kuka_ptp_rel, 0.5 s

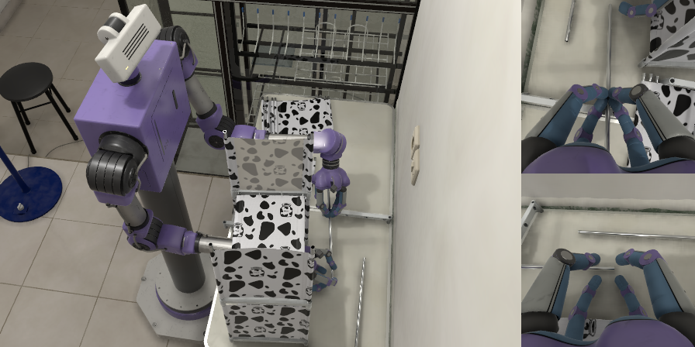R joints -5 -6 99 23 -55 136, 630 -178 59, 72 17 -67, -36 -73 -58, 47, tips 0 -33 179, 33 0 179, 0 33 179, -33 0 179. L joints 18 -8 81 59 -112 97, 610 63 78, 10 -49 -86, -58 -74 36, 7, tips 0 13 177, 13 0 177, 1 -14 178, -14 1 178. Camera 632 -1008 1743, -15 58 -80, 98 19 -4

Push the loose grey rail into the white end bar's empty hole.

R: PTP_REL {A1 3.81, A2 -0.48, A3 -2.89, A4 4.77, A5 -6.28, A6 5.48}
R: GRIP(46.5)
L: PTP_REL {A1 3.26, A2 -1.16, A3 -7.96, A4 2.72, A5 7.57, A6 -6.90}
L: GRIP(4.2)
